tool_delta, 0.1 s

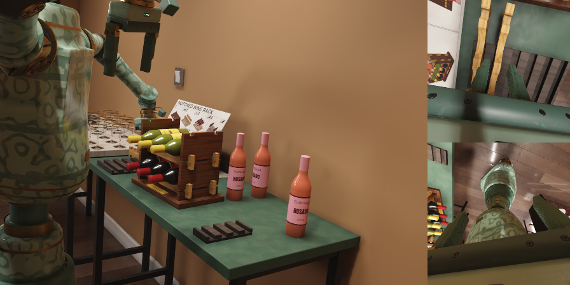R -164 44 872, -10 99 12, -41 7 -91, 110. L -222 402 1747, 16 96 -22, -82 0 -57, 30. Base. Camera 495, 2 20 98, 100 -9 0

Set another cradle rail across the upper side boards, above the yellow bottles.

R500500500 L499500503500500500500 B500500500
